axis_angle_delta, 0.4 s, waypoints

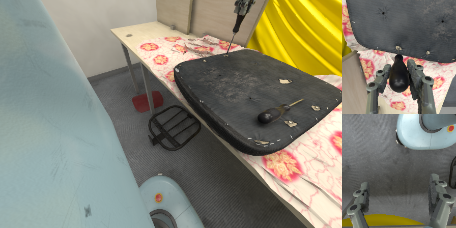R 216 -241 718, 0 0 -100, 0 100 0, 104. L 675 395 984, 1 1 -100, -100 4 -1, 32. Camera 116 63 1078, 35 52 -78, 83 -55 0

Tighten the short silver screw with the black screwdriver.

right position: 0.0 0.0 0.0
left position: 0.0 0.0 -0.2; rotation: 0.01 0.02 -1.00 15.2; gripper: 2.3
